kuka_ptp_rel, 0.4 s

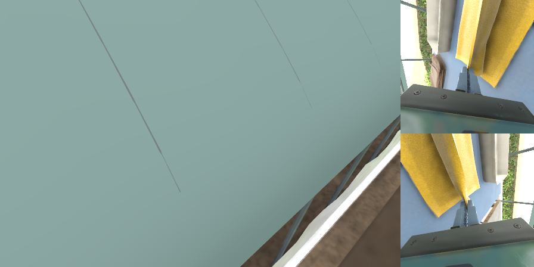R joints 90 31 -111 117 24 -75 12, 521 -78 73, 80 5 -60, 59 4 80, 4. L joints 69 53 -90 129 16 -80 -2, 495 191 75, 81 7 -59, -59 -4 -81, 3. Torso joints 327. Base. Camera 1508 -115 1065, -58 48 -66, 62 78 2

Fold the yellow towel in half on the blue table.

R: PTP_REL {A1 -3.08, A2 0.08, A3 -1.71, A4 1.12, A5 -3.78, A6 -1.06, A7 2.41}
R: GRIP(0.0)
L: PTP_REL {A1 -2.09, A2 -0.05, A3 -3.77, A4 1.16, A5 -4.29, A6 -0.47, A7 3.32}
L: GRIP(0.0)
SET_torso({t1 -2.0})
